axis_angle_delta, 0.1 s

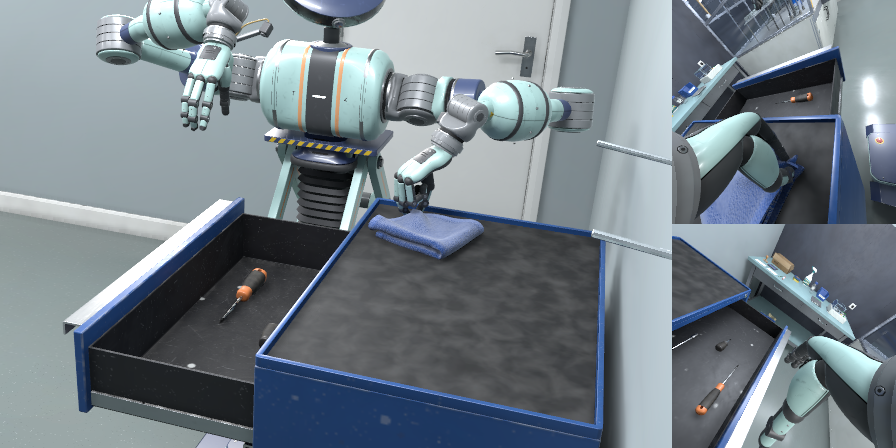R 517 -89 342, 0 0 -100, 100 0 0, 96, tips 15 -12 123, 21 106 124, 4 106 125, -13 107 122. L 431 302 179, -4 6 -100, -66 75 7, 1, tips 15 -35 123, 17 -58 123, 7 -44 67, -10 -40 60. Camera 1979 574 779, -89 -25 -38, -29 96 6

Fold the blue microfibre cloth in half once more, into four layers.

right position: 0.0 0.0 0.0
left position: -0.1 0.0 -0.1; gripper: 0.0; thumb: 0.1 -0.7 -0.2; index: 0.1 0.7 -0.2; middle: 0.0 0.0 -0.3; ring: 0.0 -0.1 -0.3
